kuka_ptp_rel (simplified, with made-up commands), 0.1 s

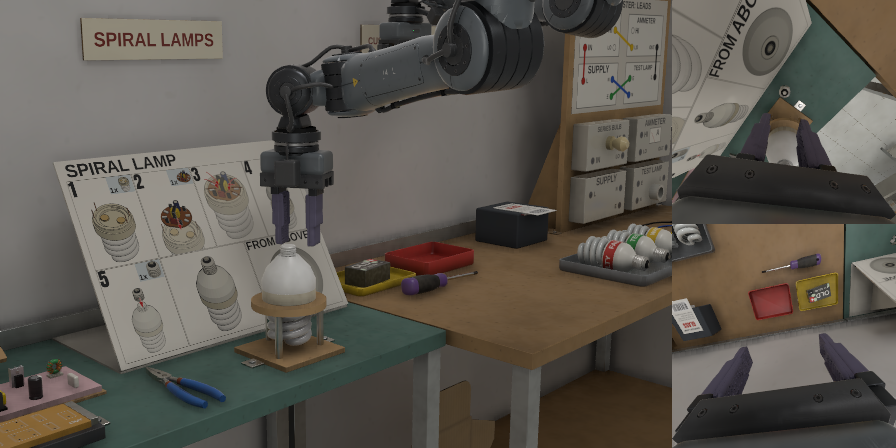R joints 33 -4 5 72 -22 -106 19, 603 -218 339, 0 0 -100, 0 100 0, 94. L joints 6 -5 -11 79 44 -85 85, 447 189 151, 0 0 -100, -89 -45 0, 38. Torso joints 786. Base. Camera -459 988 415, 70 -68 -20, -70 -72 0

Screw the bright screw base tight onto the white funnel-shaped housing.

R: PTP_REL {A1 -0.02, A2 -0.07, A3 0.03, A4 0.15, A5 0.00, A6 -0.16, A7 -0.01}
L: PTP_REL {A1 1.07, A2 -1.24, A3 2.46, A4 -4.33, A5 -3.63, A6 3.43, A7 4.56}
SET_torso({t1 -1.0})
